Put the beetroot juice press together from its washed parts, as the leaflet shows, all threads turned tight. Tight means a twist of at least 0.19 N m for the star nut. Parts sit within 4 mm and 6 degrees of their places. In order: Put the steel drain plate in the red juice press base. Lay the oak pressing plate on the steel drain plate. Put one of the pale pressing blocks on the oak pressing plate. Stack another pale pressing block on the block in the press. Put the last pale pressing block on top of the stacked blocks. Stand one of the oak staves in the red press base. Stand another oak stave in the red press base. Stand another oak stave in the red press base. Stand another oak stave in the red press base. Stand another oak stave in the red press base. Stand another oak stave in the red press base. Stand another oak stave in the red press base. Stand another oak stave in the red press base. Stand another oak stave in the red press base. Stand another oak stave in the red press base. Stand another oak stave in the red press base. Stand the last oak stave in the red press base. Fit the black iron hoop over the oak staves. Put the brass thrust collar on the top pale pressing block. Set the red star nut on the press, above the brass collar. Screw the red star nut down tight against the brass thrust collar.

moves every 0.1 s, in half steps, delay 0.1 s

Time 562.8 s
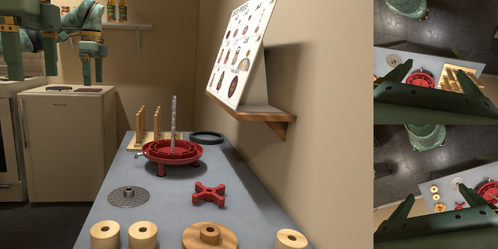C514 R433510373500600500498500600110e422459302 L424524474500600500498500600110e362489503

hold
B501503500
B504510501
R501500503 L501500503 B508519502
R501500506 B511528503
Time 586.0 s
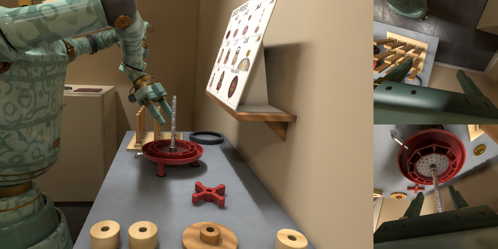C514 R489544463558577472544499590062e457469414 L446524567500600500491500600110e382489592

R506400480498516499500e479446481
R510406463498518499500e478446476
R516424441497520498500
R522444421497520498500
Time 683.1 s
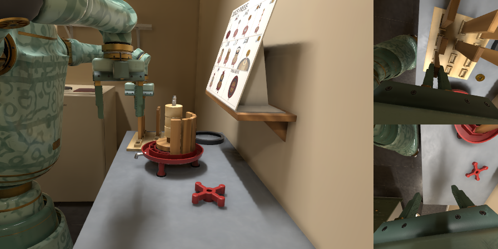C514 R463535403504599488592500538076e442480340 L455558519500600500600500503011e418499581

L506464494500492500500
L514460486500486500500
L528460473500478500500
L537458467500470500500
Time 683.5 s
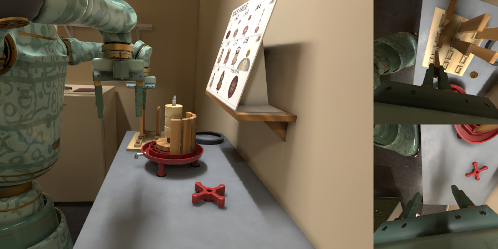C514 R463535403504599488592500538076e442480340 L459550515500600500599500514011e422493578

L540458462499466502500
L541458460500464500500
L543464461500464500500
L542470463498464499500
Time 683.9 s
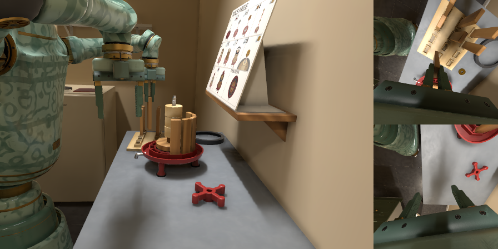C514 R463535403504599488592500538076e442480340 L468541507499600500591500541011e432485569

L542476463498464499500
L543482461500464500500
L543490461500464500500
L541496460499464497500
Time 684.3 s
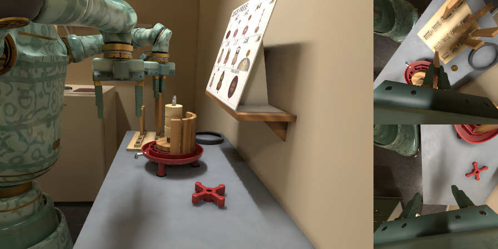C514 R463535403504599488592500538076e442480340 L478537499499600500576501565011e439480559

L540502462499464497500
L542506463500466500500
L543512461500466500500
L543516461499464497500
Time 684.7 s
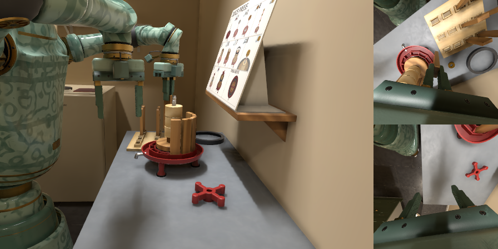C514 R463535403504599488592500538076e442480340 L488538490499600500556500583011e445479548

L540518462499468497500
L536518464498474499500
L530518470500484500500
L520516477
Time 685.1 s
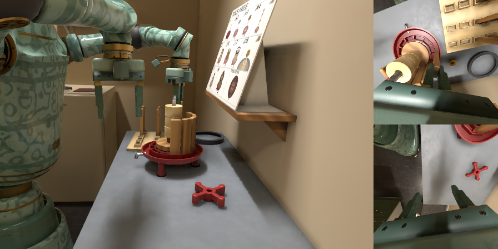C514 R463535403504599488592500538076e442480340 L495542483499600500539500592011e449480539

L508508488
L501502496
L500500500498500499500
hold
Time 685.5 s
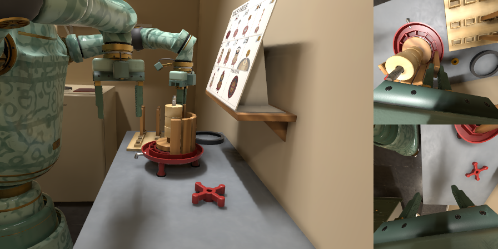C514 R463535403504599488592500538076e442480340 L497544481500600500538500593011e451482535

hold
L501500498
L504500493
L504502493
